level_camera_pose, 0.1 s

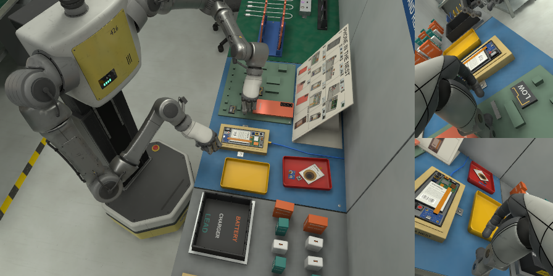R -52 985 629, 10 99 -4, 91 -11 -40, 9, tips 17 33 122, 18 69 123, 7 47 80, -11 43 71. L 106 1023 849, -1 100 -3, 20 3 98, 18, tips 16 -27 122, 17 -75 123, 6 -47 80, -11 -43 71. Base. Camera 1860, -5 82 57, 100 6 0
R487746407510599496591489460009t500500500i500500500m500500500r500500500 L526756462499600497520503598018t500500500i500500500m500500500r500500500 B500500500

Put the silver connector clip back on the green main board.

L525759463499600497519503598017t500499500i500501500
